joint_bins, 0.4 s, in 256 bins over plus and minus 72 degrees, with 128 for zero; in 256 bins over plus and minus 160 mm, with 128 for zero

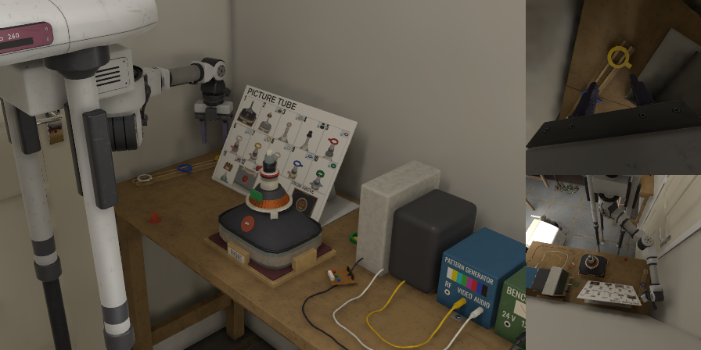R joints -60 83 93 49 91 86 -27, 783 389 846, -4 -4 -100, 62 -78 0, 55. Torso joints 679. Base. Camera -332 -1087 1635, 60 67 -44, 75 -67 0

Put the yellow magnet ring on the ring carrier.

137 124 129 113 128 125 134 128 128 128 128 128
